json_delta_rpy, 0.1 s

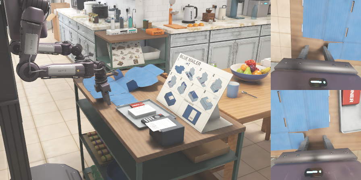R 391 -217 881, 20 0 -98, 0 -100 0, 50. L 391 207 881, 20 1 -98, 0 -100 0, 50. Base. Camera -98 -1612 1545, 40 84 -38, 90 -43 -1

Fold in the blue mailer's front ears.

{"right": {"position": {"x": -0.3, "y": 5.7, "z": 9.9}, "rotation": {"roll": 0.1, "pitch": -4.0, "yaw": -0.1}}, "left": {"position": {"x": -0.1, "y": -5.7, "z": 9.9}, "rotation": {"roll": 0.1, "pitch": -4.2, "yaw": 0.1}}}
